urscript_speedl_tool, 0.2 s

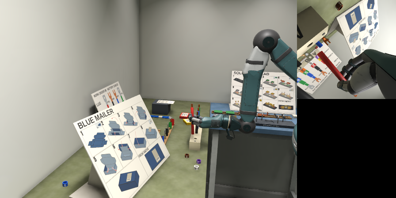R 211 372 1126, -60 -9 79, -80 -3 -60, 8, tips 15 34 125, 24 57 125, 7 58 126. Base. Camera 1339, 0 25 97, 100 0 0

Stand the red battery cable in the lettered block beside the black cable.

speedl(in_tool([0.039, -0.025, -0.073, -0.07, -0.28, -0.12]), a=5)
rq_move(255)
set_thumb([0.000, 0.000, 0.000])
set_index([0.000, 0.000, 0.000])
set_middle([0.000, 0.000, 0.000])
set_base([0.000, 0.000, 0.00])
